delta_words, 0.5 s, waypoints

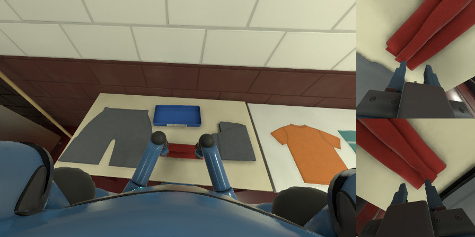R 144 768 242, 1 100 3, 64 -3 77, 41. L -99 768 258, -1 100 3, 52 3 -85, 41. Base. Camera 1647, 0 83 56, 100 0 0

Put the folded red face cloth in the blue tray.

R left 6 up 2 away 18 tipnear 1 cw 33 tipleft 1 open 5 L right 6 up 2 away 17 tipnear 1 ccw 33 tipright 1 open 5 B500500500
